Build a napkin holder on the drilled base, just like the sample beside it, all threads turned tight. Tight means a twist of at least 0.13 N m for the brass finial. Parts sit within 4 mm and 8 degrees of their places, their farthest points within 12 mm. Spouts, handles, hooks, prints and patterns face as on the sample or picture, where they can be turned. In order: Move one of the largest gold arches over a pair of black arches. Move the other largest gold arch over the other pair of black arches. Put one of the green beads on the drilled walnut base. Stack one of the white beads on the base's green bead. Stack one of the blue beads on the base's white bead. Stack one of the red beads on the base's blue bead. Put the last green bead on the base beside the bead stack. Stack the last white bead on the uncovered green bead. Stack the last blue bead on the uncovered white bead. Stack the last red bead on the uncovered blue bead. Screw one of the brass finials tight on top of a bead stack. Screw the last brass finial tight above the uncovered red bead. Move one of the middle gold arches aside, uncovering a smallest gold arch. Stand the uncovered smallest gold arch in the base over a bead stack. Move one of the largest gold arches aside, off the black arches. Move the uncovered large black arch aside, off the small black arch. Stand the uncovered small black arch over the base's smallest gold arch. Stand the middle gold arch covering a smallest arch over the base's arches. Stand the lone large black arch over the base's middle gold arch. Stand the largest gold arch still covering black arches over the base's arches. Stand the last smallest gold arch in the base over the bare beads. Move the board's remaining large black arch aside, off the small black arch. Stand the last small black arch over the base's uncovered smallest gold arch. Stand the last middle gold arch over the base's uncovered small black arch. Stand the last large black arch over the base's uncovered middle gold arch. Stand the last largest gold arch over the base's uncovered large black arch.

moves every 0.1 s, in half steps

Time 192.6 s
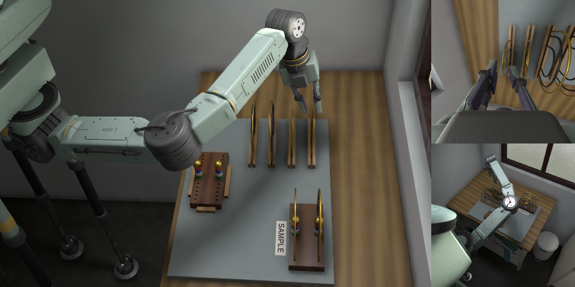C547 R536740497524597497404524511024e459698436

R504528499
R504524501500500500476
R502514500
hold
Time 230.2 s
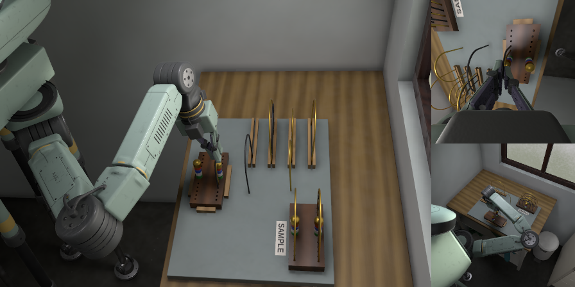C547 R475747469525597496404525514002e421704392

hold
R500510502
R500502502500500502510
R500502500500500502508
hold
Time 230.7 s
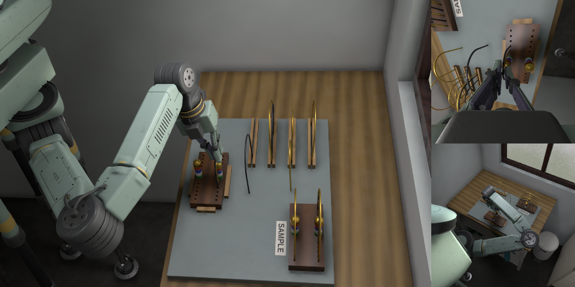C547 R475747470524597496404525513009e421704392

hold
R500496502
R498484502
R501470506500500500510
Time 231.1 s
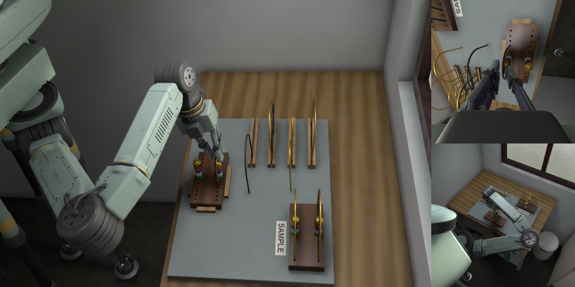C547 R475746470524597496404524513014e421703392

R522458523
R547452540500498500500
R566450551e567472554
R571452554e566472559
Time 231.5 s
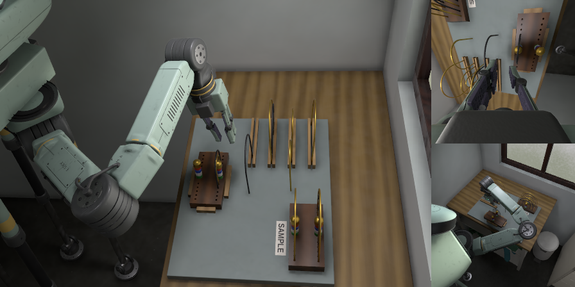C547 R484735477524597496404524513024e431697400

R579458554
R585466555
R588478551500498498500
R591488548
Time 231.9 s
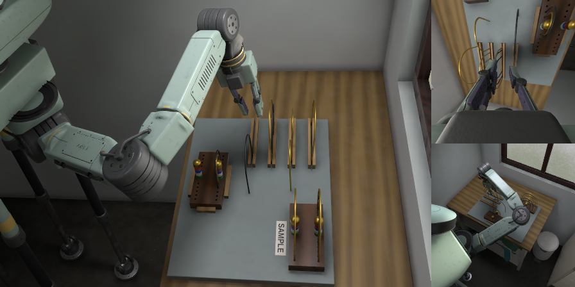C547 R501728489523597497404523512024e444691415

R591508544
R586528539
R568544527
R546552515
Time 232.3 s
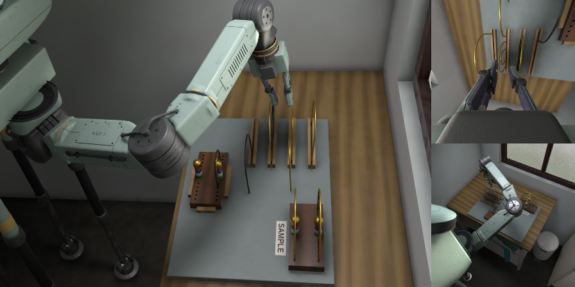C547 R519732498523597497404523512024e454693428

R526542505
R511528498
R502514498
hold
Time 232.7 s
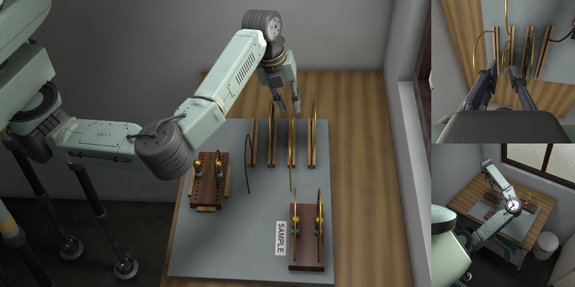C547 R523739498524597497404524512024e455696429

hold
hold
R502512498
R506524499
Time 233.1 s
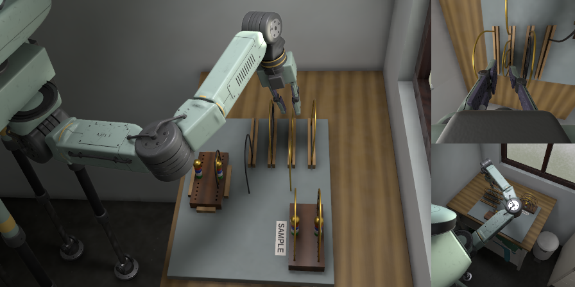C547 R523741498524597497404524512024e455697429

R506528499
R504524501
R502514500
hold
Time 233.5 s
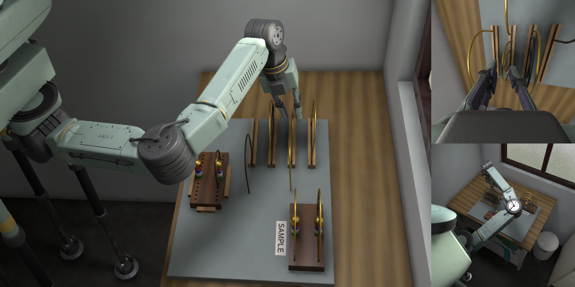C547 R524745498524597497404524512024e456699428

R500500500
R500500500500498500476
hold
hold
hold
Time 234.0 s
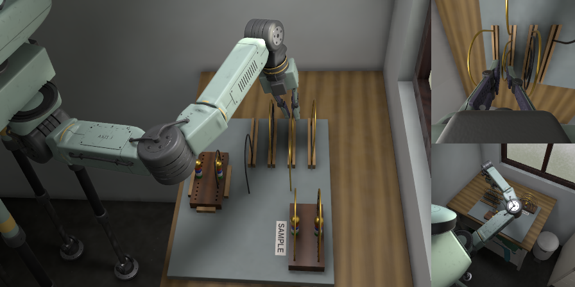C547 R524745498524597497404524511009e456699428

hold
hold
hold
hold
